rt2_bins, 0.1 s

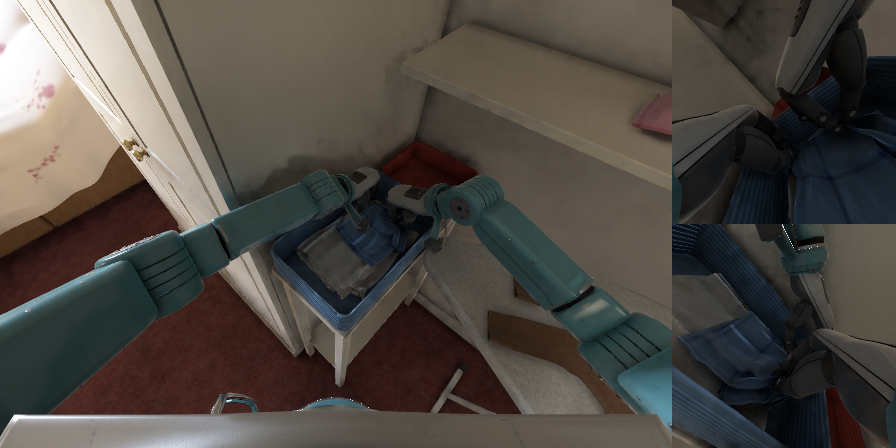R 529 -141 872, 17 0 -99, 71 69 12, 0, tips 13 40 125, 22 49 125, 2 50 126. L 587 -82 872, 22 -22 -95, -79 53 -31, 0, tips 20 -45 123, 20 -58 124, 5 -48 124. Base. Head 0 54. Camera 118 0 1427, 58 0 -81, 0 -100 0

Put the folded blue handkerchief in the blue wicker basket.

0 128 128 128 131 130 118 255 128 128 128 128 128 128 128 128 128 128 128 127 128 127 128 255 128 128 128 128 128 128 128 128 128 128 128 128 128 128
